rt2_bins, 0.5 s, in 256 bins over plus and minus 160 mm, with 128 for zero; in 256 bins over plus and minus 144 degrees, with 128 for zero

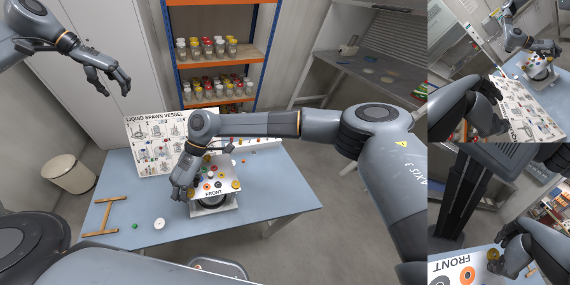R 319 126 211, -6 2 -100, -92 39 6, 38, tips 18 20 124, 26 73 125, 6 74 125, -13 40 66. L 523 421 411, 0 0 -100, -34 94 0, 40, tips 16 -18 123, 26 -75 125, 6 -75 125, -13 -40 67. Base. Head 10 48. Camera 129 15 671, 66 12 -74, 18 -98 0

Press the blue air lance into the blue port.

0 128 124 150 128 127 131 151 128 128 128 128 128 128 128 128 128 128 128 128 128 128 128 128 128 128 148 128 128 128 128 128 128 128 128 128 128 128 128 128 128 128 128 128
